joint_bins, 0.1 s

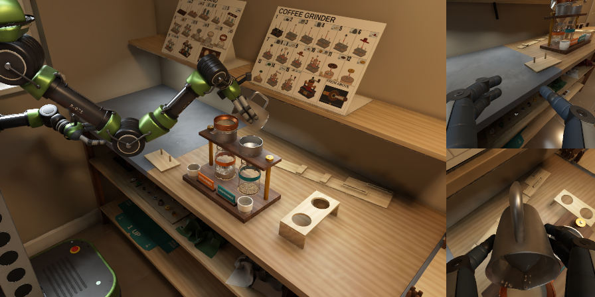R joints 32 39 95 36 -94 96, 685 -536 1099, 47 -37 -80, -59 -80 2, 70, tips 0 -43 145, 12 45 147, -12 43 147. L joints -21 -37 127 67 -56 16, 359 -6 906, 81 -52 -28, -58 -80 -17, 62, tips 0 40 146, 12 -39 146, -12 -39 146. Torso joints 597. Base. Camera -130 -1288 1623, 58 63 -52, 74 -67 0

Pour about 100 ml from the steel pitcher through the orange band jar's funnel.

128 130 125 128 126 129 111 128 128 128 128 128 128 128 128 128 128 128 128 128 128 128 126 128 128 128 128 128 128 128 128 128 128 128 128 128
